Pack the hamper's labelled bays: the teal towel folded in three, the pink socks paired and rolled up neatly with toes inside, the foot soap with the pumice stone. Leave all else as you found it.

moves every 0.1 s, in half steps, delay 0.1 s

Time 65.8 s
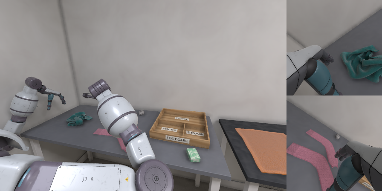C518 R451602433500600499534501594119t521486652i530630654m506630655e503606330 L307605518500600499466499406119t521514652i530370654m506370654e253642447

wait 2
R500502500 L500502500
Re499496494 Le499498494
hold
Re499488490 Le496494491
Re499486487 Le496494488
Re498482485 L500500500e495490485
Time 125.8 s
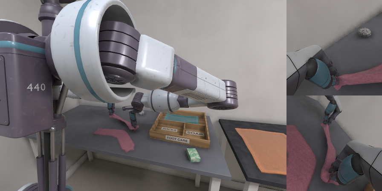C518 R478628469501600500470500595000t521547653i531561655m506562654e585549384 L424626522500600500473500404000t521455655i530437655m506439653e311539457

R521452463499490502500 L509456440498492499500e489490495
R522452462497490501500 L509454440497490501500e492490497
R523448463500492500500 L508450441499490502500
R523452463500492500500 L508456439499492502500
R522456464498492499500 L507460443499492502500
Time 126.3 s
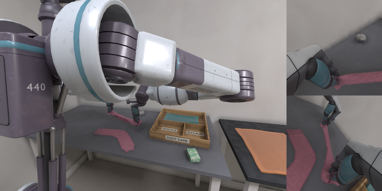C518 R484614459500600501463499593000t521547653i531561654m506562654e593539374 L426613506500600501481501402000t521455655i530438655m506439654e309537456

R514470478497494501500 L505474465
L503492488
hold
hold
hold
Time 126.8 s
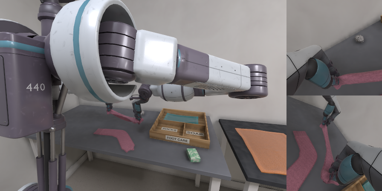C518 R487609456500600500460500591000t521547653i531561654m506562654e594536371 L427609500500600500484500401000t521455655i530438655m506439654e309536456

hold
hold
R501502498 L501500498
L501502498
hold
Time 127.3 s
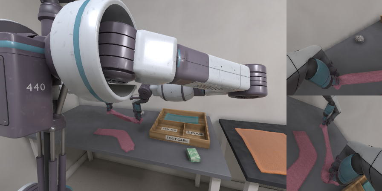C518 R487609455500600500460500591000t521547653i531561654m506562654e595536371 L427609500500600500484500401000t521455655i530438655m506439654e309536456

hold
hold
hold
hold
hold
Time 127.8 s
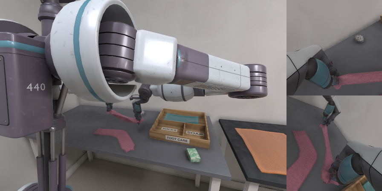C518 R487609455500600500460500591000t521547653i531561654m506562654e594536371 L427609500500600500483500401000t521455655i530438655m506439654e309537456

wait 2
R500500500
hold
R498504499 L498504499
R488520485 L488520485
R477540469 L477540469
R471548460e491534499 L471550460e475508475
R468548461e490534501 L470548462
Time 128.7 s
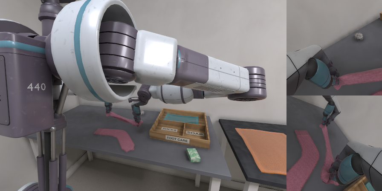C518 R484615451500600499460500591000t521547653i531561654m506562654e593541370 L424615496500600500483500401000t521455655i530438655m506439654e306538453

R470548462e488538500 L468548464
R471552463e486542496 L471550460498500499500
R471550463e484542495 L470550462
R470548462e484542495 L470548462
R471552460e483544494 L471552460
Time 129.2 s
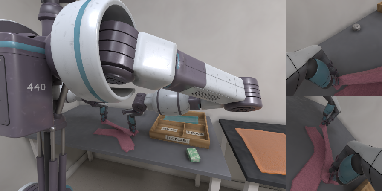C518 R476627442500600500460500591000t521547653i531561654m506562654e590551370 L416627486500600500484500401000t521455655i530438655m506439654e300541446

R471550463e484544492 L470548462
R471548463e482542491 L471546463
R470544465498500499500e480540502 L473548464i499513495
R474508496487500494500e477512547 L482528479t502484494i499501499m500497499
R476474527472500487500e468484596 Lt501502498i499488501m499485501
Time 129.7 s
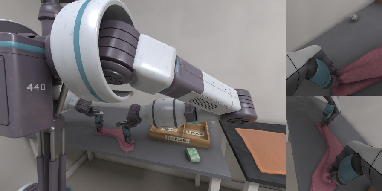C518 R468640432501600498460502591000t521547653i531561654m506562654e585561372 L409640476500600500484500401000t521455655i531438655m506439654e296544441

R478464543466500483500e461470619 L500498504t501515499i499479501m499475502
R478476543463500484500 Lt501519500i500478499m500479501
R478490538463500484500 L500502500
R480490539463500484500 Lt500505500i500494499
R478500538463500484500 L500496500
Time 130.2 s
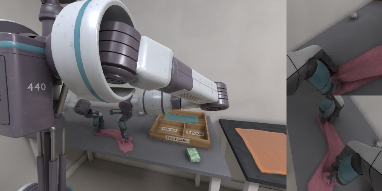C518 R463634441514594469462534586000t521547653i531561655m506562654e573555399 L409640476500600500484500401037t521471653i530413655m506414654e296543441

R479512541465500485500 L500498500
R478524543465500485500
R480530539466500486500e429502569
R487520525480500490500
Rt503520493 L500496500
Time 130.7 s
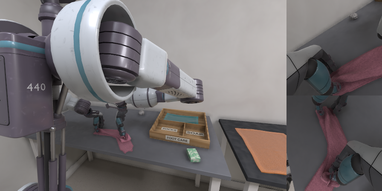C518 R458638449526577441469564570000t521547653i531562655m506562654e556555417 L409639476500600500484500401037t522471653i530413655m506413654e296543441

R500502500t502511496i498495498m500501499 L501482498
R499500502t501496499i499511500m499514500 L502468497
R495498508t501484500i499521501m500522501 L499464497
R492498516t501482501i500522500m500519500 L498466499
R493498519m500511500 L498464499
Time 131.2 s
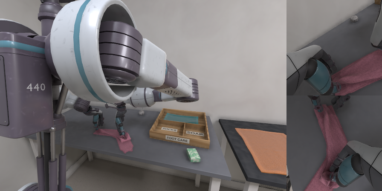C518 R458638451526577441469564570019t521538653i530576655m506579655e554555419 L409633476500600500484500401037t522471653i530413655m506413654e294540440

R495494516t500495500i500506499m500505500 L497464505
R495480511507500504500 L480470535503502499500
R496468507516500508500m500503500 L462478568504504500500
R498462503521500508500m500501500 L451482585504504500500e473456483
R501464498521500508500m500499500 L451484590504504498500
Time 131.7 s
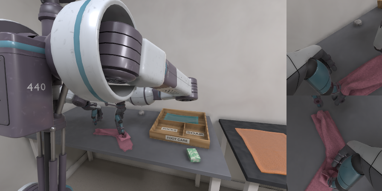C518 R456633455524582447467558575036t521530653i530586654m506587654e557553417 L403626485500600502482502402037t522471653i530413655m506413654e290533437

R502466497520500510500 L451484590504506498500
R505468492520500510500 L452484588506506499500
R514476478518500509500 L452480588506504499500
R523486460516500508500i500499500e549494453 L452482588506504499500
R530494448516500508500e553496441 L450482587506504499500
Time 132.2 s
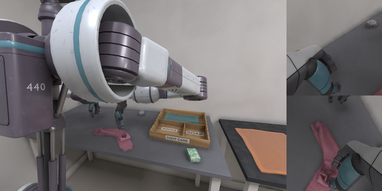C518 R458626451516592464463539584035t521530653i530586654m506585654e568551408 L389621511501600505477506403037t522471653i530413655m506413654e285526434

R532496445516500508500 L452482588507504497500
R532498445515500507500 L452480588507504497500
R533500443515500507500 L452482588506506499500
R532502442515500507500 L452482588506506499500e505486510
R533502443516500505500 L452484588506504499500
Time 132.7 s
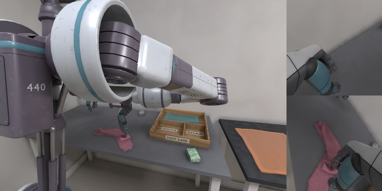C518 R466625438510597477461525589035t521530653i530585654m506585654e581552388 L378617532503600509473510404037t522471653i530413655m506413654e285523434

R533502443515500507500 L452482588507504500500
R531502446513500506500 L455484580506504499500
R520502465 L472488553
R506500487502500501500
R500500500 L499502502502500501500
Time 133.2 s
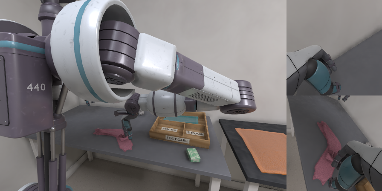C518 R472625427506599487460514591035t521530653i530585654m506585654e589552372 L368613550505599513470513406037t522471653i530413655m506413654e287522437

hold
hold
hold
hold
R484530507511500505500e495522490
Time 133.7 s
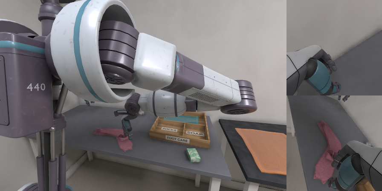C518 R472625427506599487460514591035t521530653i530585654m506585654e589551372 L368613550504599513470514406037t522471653i530413655m506413654e287522437

R471556512522500509500e486546477
R472566506521498508500e485552474
R483558504513498506500e487542480 L500500500
R492556502e488532485
R496548502e489524491
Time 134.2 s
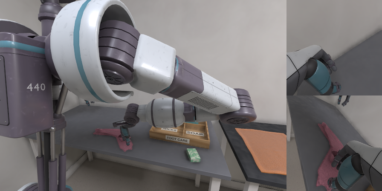C518 R467639429501600499459501591035t521530653i530585654m506585654e585562368 L368613550504599513470514406037t522471653i530413655m506413654e287522437

R499530502e494512494
Re498506496
Ri500502501
R501512498t501501501m500502501
hold
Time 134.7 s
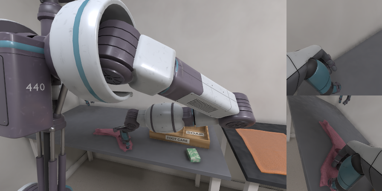C518 R467642429500600500459500591034t521530653i529584654m506585654e585563367 L368613550504599513470514406037t522471653i530413655m506413654e287522437

Rt501501500
Rt501503500i500501501m500500501
Rt501506500i500496500m500496500
R501510503i500495500m500495500
Rt500506500i500494500m500495500
R501510503t501506500i500495500m500495500
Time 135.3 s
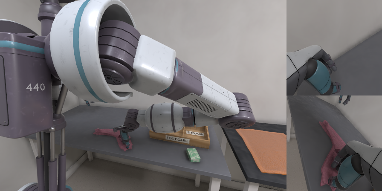C518 R466642430500600500459500591025t521535654i529580655m506580654e585563368 L368613550504599513470514406037t522471653i530413655m506413654e287522437

Rt500506500i500495500m500495500
R502510501t501506500i500495500m500495500
Rt500506499i500495500m500495500
R501510503t500507499i501495500m500495500
Ri501495500m500495500
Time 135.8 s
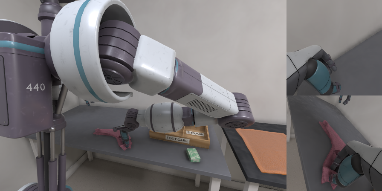C518 R466642430500600500459500591009t521543653i530572655m506572654e584563368 L368613550504599513470514406037t522471653i530413655m506413654e287522437

Rt500504500i500495500m500495500
R501510498t500504500i500495500m500495500
Rt500504500i500495500m500495500
R502510501t501505500i500495500m500495500
Rt501506500i500494499m500495500
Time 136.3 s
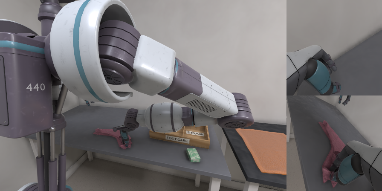C518 R466642431500600500459500591000t521546654i530565655m506565655e584563368 L368613550504599513470514406037t522471653i530413655m506413654e287522437

Rt501504499i500497499m500499499
R501510503t501513496i499491497m500496498
R494490513493500496500t502520493i499486495m500493497
R486462529485498493500t503524492i499484494m501492497e486476567
R480442544482496491500e481460594
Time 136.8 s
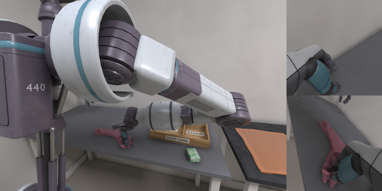C518 R465637435503600494458507591000t521547654i530563655m506562654e583562375 L368612550504599513470514406037t522471653i530413655m506413654e287522437

R476442549479494489500
R473458554471494486500
R470472564467494484500
R466484569466492483500
R465494568466492483500
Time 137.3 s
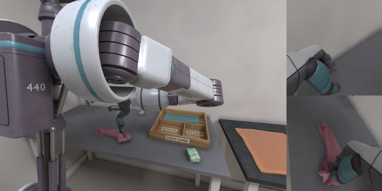C518 R458630447516595471456532584000t521547654i531564655m506562654e570553404 L368613550504599513470514406037t522471653i530413655m506413654e287522437

R466506569467492482500
R466522566468492483500e408488594
R468538563471494482500
R470546559473494483500
R479536541481496488500t502516494i499491496m500499498
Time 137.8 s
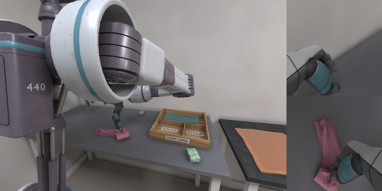C518 R450637464534577446459564565000t521547654i531564655m506563655e546551427 L368613550504599513470514406037t522471653i530413655m506413654e287522437

R489516521t501500498i499507500m499511500
R496500510t501485500i499512499m499519501
R495496508t501481500i499520500m500516500
R492496514t500484500i500517499m500513500
R489498517t500493500i500510500
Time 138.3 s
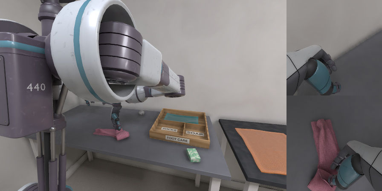C518 R448637468534577446459564565033t521531653i530585654m506584654e541552430 L368613550504599513470514406037t522471653i530413655m506413654e287522437

R492480514508498505500t500498500i500503500
R495458508520498513500m500501500
R501444503527500517500t500501500e554476475
R505448496527502517500e557480470
R517462477527504517500e569490454
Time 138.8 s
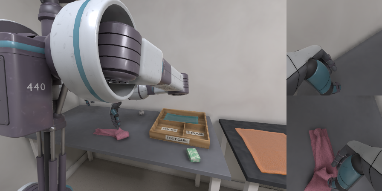C518 R447627470526588460454548574035t522530653i530586655m506586655e549547426 L368612550505599513470514406037t522471653i530413655m506413654e287522437

R531478458525508516500
R544486440526512514500
R552492431525514513500
R556496426525514513500
R555498428525514513500
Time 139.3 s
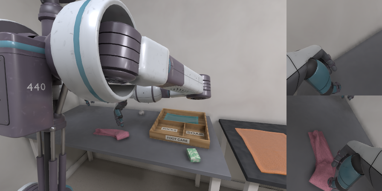C518 R457623456511597480457522587035t522531653i530586655m506586655e571550404 L368613550505599513470514406037t522471653i530413655m506413654e287522437

R536498450517510511500
R515502479
R501502498
hold
R499502502
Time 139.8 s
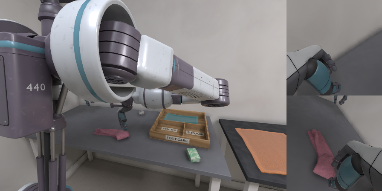C518 R462623450506599488460514591035t522531653i530586655m506586655e578552393 L368613550504599513470514406037t522471653i530413655m506413654e287522437

hold
hold
R503500499
hold
hold
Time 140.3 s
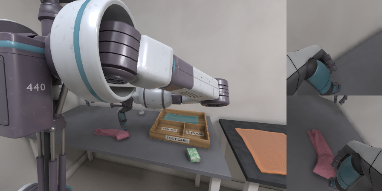C518 R462623450506599487460514591035t522531653i530586655m506586655e578552393 L368613550504599513470514406037t522471653i530413655m506413654e287522437

hold
hold
R496514500515498507500e507512478
R492528502528496513500
R492536497534496517500
R492536497535496515500
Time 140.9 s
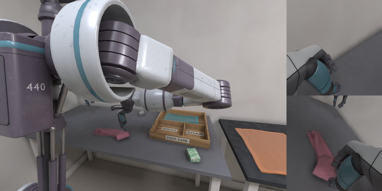C518 R460628451499600502458497591035t522531653i530586655m506586655e580558385 L368613550504599513470514406037t522471653i530413655m506413654e287522437

R493546496526496511500
R496554500515498507500
R496558502507500504500e492532476
R498558503503500502500t500502500i500498500m500498500e490526486
R499536502t500505500i500494500m500495500
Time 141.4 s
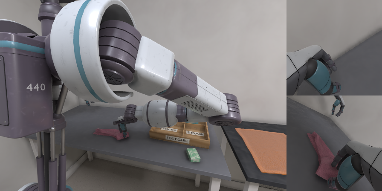C518 R459639452493599515457483589035t522531653i530586655m506586655e579567376 L368613550504599513470514406037t522471653i530413655m506413654e287522437

R500516500m500495500
R498510503t500504500i500494500m500495500
Rt500504500i500494500m500495500
R499510506i500493500m500495500
R499510506t501504500i500493499m500495500
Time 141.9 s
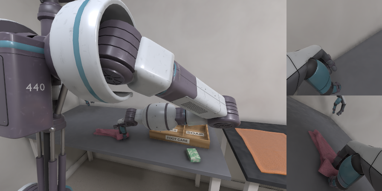C518 R458642452492599515457483589021t521536653i530578655m506578655e579568376 L368613550504599513470514406037t522471653i530413655m506413654e287522437

R499510506t500504500i500492499m500494500
R500510504t500504500i500493500m500495500
R500510504t500505500i500499500m500494500
Rt500505500m500494500
R501512503t500506499m500494499
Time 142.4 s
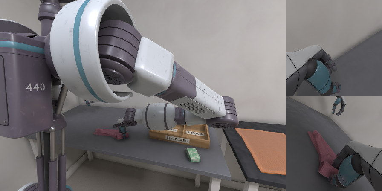C518 R458642454492598516457482589012t521540654i530573655m505571655e578568377 L368613550504599513470514406037t522471653i530413655m506413654e287522437

Rt500507499m500499499
Rt500503499i500499500m500498499
Rt501509498i500495499m501496499
Rt501515496i500490497m501493498
Rt502520493i500488495m501492496
Ri500488496m500492497
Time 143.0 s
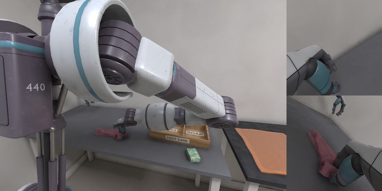C518 R458642454492598516457482588005t522544653i530571654m506569654e578569377 L368613550504599513470514406037t522471653i530413655m506413654e287522437

hold
Rt501518494
hold
R500506500497498498500
R495486508488490493500
R487468518478482486500
R481460526475478484500m501493497e486420609
